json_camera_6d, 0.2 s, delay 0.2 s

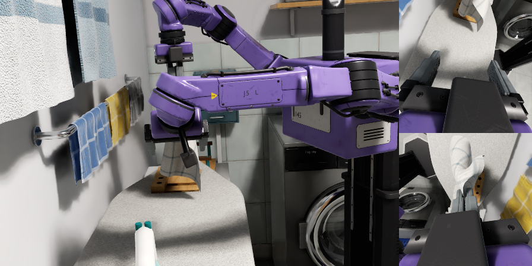R -61 -114 1223, 7 97 23, -98 11 -19, 6. L -47 26 972, -3 42 91, 99 -8 7, 94. Base. Camera 612, -7 -97 -23
{"right": {"position": [-0.061, -0.114, 1.223], "rotation": [0.208, 0.211, -0.955, -0.976, 0.114, -0.187], "gripper": 0.006}, "left": {"position": [-0.047, 0.026, 0.972], "rotation": [-0.102, -0.904, 0.416, 0.994, -0.079, 0.071], "gripper": 0.094}, "base": [0.000, 0.000, 0.000]}

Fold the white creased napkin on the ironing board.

{"right": {"position": [-0.061, -0.114, 1.223], "rotation": [0.206, 0.212, -0.955, -0.976, 0.114, -0.185], "gripper": 0.006}, "left": {"position": [-0.047, 0.026, 0.972], "rotation": [-0.102, -0.904, 0.416, 0.994, -0.080, 0.071], "gripper": 0.094}, "base": [0.000, 0.000, 0.000]}
